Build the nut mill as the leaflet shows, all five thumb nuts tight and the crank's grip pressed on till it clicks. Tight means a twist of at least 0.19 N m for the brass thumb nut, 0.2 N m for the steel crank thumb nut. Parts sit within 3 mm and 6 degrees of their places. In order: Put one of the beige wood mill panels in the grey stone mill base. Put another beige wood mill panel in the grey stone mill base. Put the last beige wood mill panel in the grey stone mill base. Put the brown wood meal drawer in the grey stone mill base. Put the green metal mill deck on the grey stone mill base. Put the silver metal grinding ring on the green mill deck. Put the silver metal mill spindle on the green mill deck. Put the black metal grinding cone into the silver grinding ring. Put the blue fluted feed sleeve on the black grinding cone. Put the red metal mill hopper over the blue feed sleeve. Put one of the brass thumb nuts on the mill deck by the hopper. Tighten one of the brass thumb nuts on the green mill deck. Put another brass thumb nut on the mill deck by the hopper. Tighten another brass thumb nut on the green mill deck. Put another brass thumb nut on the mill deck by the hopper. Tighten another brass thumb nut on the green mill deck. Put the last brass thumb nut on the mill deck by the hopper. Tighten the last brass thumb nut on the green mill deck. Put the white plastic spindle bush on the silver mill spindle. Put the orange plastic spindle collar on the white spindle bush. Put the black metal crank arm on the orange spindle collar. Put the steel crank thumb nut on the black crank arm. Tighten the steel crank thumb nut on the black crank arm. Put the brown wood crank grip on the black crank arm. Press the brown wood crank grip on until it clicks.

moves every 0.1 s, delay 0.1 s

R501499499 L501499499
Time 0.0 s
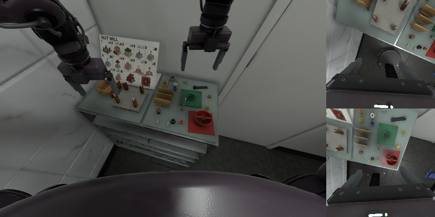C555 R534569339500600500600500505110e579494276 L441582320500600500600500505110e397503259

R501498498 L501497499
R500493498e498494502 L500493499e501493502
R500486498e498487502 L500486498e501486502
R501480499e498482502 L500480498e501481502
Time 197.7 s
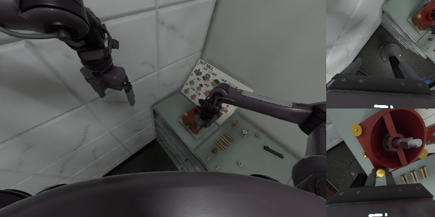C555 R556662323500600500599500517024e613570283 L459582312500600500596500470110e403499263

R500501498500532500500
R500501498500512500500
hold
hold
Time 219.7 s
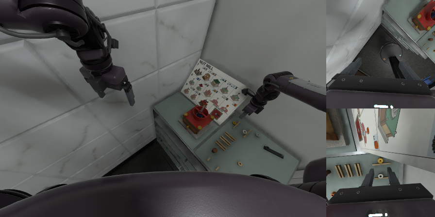C555 R628663343500600499580500560038e618559278 L459582312500600500596500470110e402499262

R498529498
R498517498
R498508499
hold
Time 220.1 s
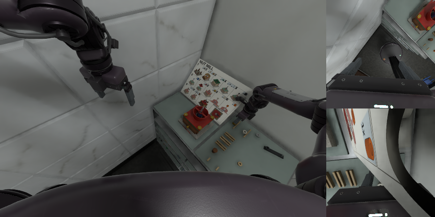C555 R628677343500600499580500560038e614566281 L459582312500600500596500470110e402499262

hold
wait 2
R499499498
R498498498
R498498498
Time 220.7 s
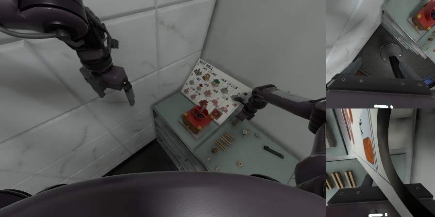C555 R628678343500600500580500559038e614567282 L459582312500600500596500470110e402499262

hold
hold
R499508498
R498517498
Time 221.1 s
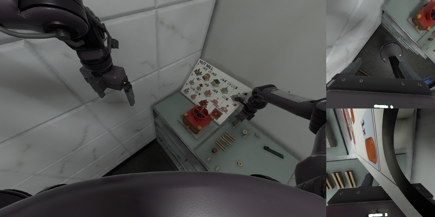C555 R628679343500600500580500559038e614567282 L459582312500600500596500470110e402499262

R498517499
R499512499
R499506498
hold
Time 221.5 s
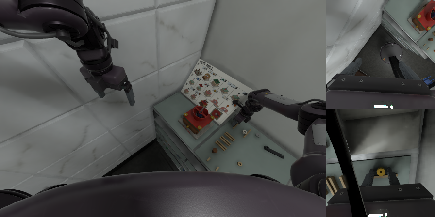C555 R628686343500600499580500559038e611571284 L459582312500600500596500470110e402499262

hold
R499498499500500500462
hold
hold
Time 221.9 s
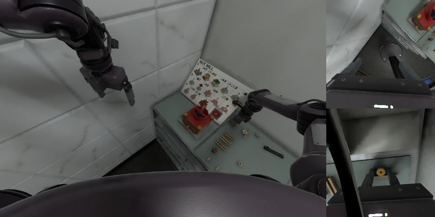C555 R628686343500600500580500559038e610572284 L459582312500600500596500470110e402499262

hold
hold
hold
hold
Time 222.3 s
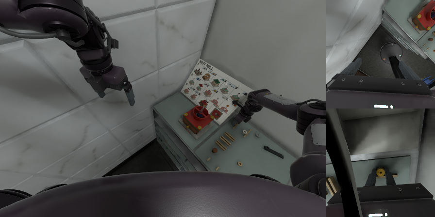C555 R628686343500600500580500559024e610572284 L459582312500600500596500470110e402499262

hold
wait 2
R499487498
R499473498
R499457499
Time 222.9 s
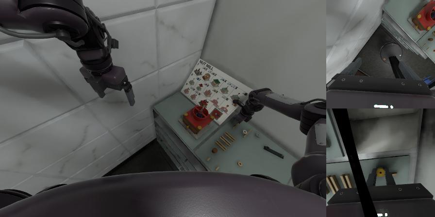C555 R628682343500600500580500559023e611570283 L459582312500600500596500470110e402499262

R498446499
R499440498e512472487
R498439498500499500500e510473488
R495442500500496500500
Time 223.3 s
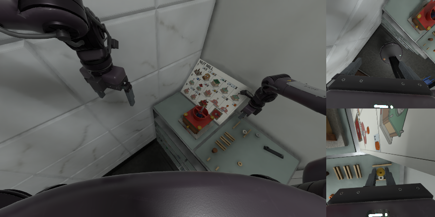C555 R628659343500600500580500560023e619559277 L459582312500600500596500470110e402500262

R489450502499490500500
R477466506499476500500
R465483510500463500500
R458496513500456500500
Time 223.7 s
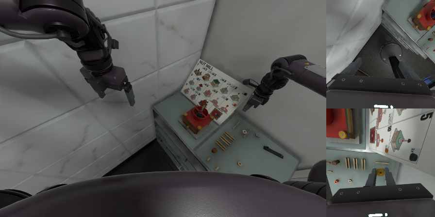C555 R620641345500600500562500579023e621552274 L459582312500600500596500470110e402500263

R455502514500454500500e485495522
R454505513500453500500e482493524
R455505513500453500500e481495524
R455506513500453500500
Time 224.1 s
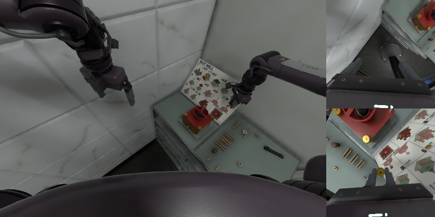C555 R601643351500600500496500600023e615549281 L459582312500600500596500470110e402499262

R456508512500453500500
R456510512501453500500
R455511513501452500500
R455511513500452500500
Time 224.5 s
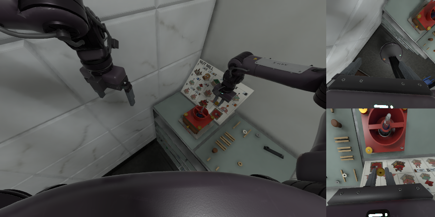C555 R582647357500600500431500572023e606548291 L459582312500600500596500470110e402499262

R456511513500454500500e464500525
R461511511500460500500e467500521
R469511509501467500500e471503516
R482512504501480500500
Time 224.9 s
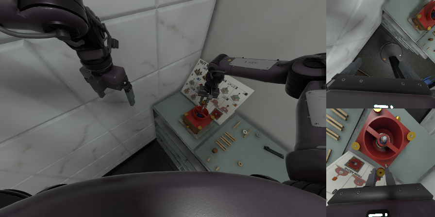C555 R565652363501600500401501515023e593548301 L459582312500600500596500470110e403499262

R494510501500492501500
R500507499
hold
hold
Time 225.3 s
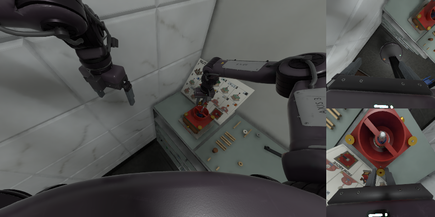C555 R562656364500600500400500502023e588549303 L459581312500600500596500470110e403499262

R499499498
hold
hold
hold
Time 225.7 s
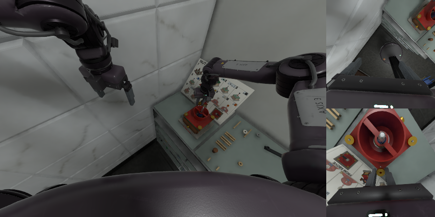C555 R562656364500600500400500502023e588550303 L459581312500600500596500470110e403499262

hold
hold
hold
R501500498
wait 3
R500502499
R500505498
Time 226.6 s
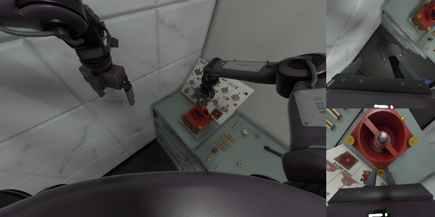C555 R562656364500600500400500502023e588550303 L459581312500600500596500470110e403499262

R500505498
R499504499501500499500
hold
R500502499500500500500
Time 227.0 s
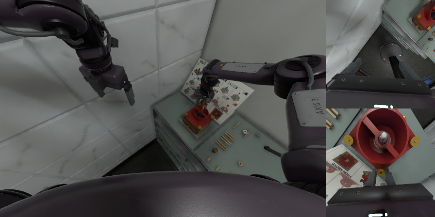C555 R562658364501600501400501502023e588551304 L459581312500600500596500470110e403499262

hold
hold
R499500499
R499497499
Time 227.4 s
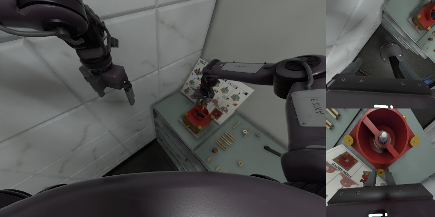C555 R562658364500600500400500502023e588551304 L459581312500600500596500470110e403499262

hold
hold
R499499498
R499500498
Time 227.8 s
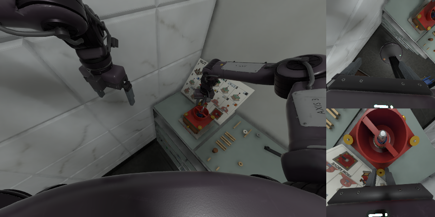C555 R562658364500600500400500502023e588551303 L459581312500600500596500470110e403499262

R500501498
R500501499
R500501499
R500501498
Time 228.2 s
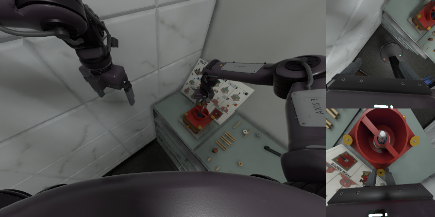C555 R562658364500600500400500502023e588551304 L459581312500600500596500470110e403499262

hold
hold
hold
R499504499
R499508499500504500500
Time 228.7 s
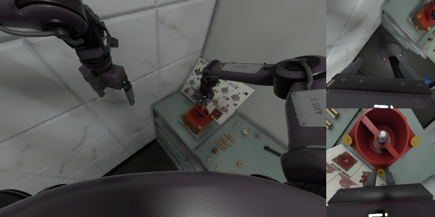C555 R562659364500600500400500502023e588551304 L459581312500600500596500470110e403499262

R500506498500523500500e499516500
R500502498500543500500
R500501498500552500500
R500501498500553500500
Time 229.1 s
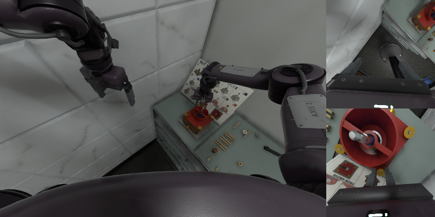C555 R562662364500600500406500535023e588557303 L459582312500600500596500470110e403499262

R500501498500554500500e498510500
R500501498500554500500
R501501498500554500500
R501501498500554500500
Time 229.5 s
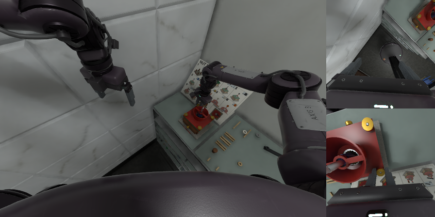C555 R561662364500600500461500592023e589561302 L459582312500600500596500470110e403499262

R501501498500554500500
R500501497500554500500
R500501497500554500500
R500501497500554500500e497508499
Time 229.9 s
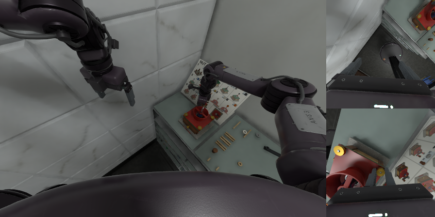C555 R561662364500600500539500592023e590566301 L459582312500600500596500470110e403499262

R500501497500554500500
R500501497500554500500
R500501497500554500500
R500501497500554501500
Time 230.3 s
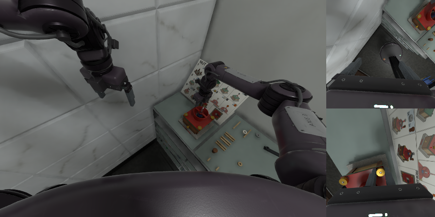C555 R562662364501600500594499534023e590570300 L459582312500600500596500470110e402499262

R500501497500554501500
R500501497500550500510
R500501497500532500500e495503503
hold
